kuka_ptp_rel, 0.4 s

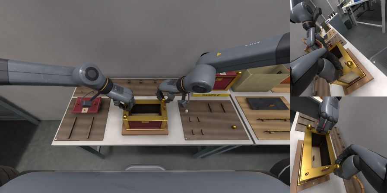R joints 112 72 -129 122 -98 16 -156, 438 -91 930, 0 0 -100, 66 75 0, 13, tips 17 33 123, 25 63 124, 6 62 124, -13 41 66. L joints 90 79 -114 120 -49 29 112, 393 88 927, 1 0 -100, 0 100 0, 0, tips 16 -38 122, 24 -53 124, 6 -54 124, -14 -43 56. Torso joints 662. Base. Head 0 55. Camera 120 0 1406, 57 0 -82, 0 -100 0

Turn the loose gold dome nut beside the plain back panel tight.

R: PTP_REL {A1 -5.89, A2 -0.49, A3 13.65, A4 7.16, A5 -27.40, A6 22.32, A7 47.13}
R: GRIP(0.0)
R: SET_thumb({thumb_x 2.1, thumb_y 13.9, thumb_z -7.1})
R: SET_index({index_x -0.6, index_y -8.7, index_z -3.1})
R: SET_middle({middle_x 0.0, middle_y -9.6, middle_z -4.8})
R: SET_ring({ring_x -0.1, ring_y 0.1, ring_z -3.8})
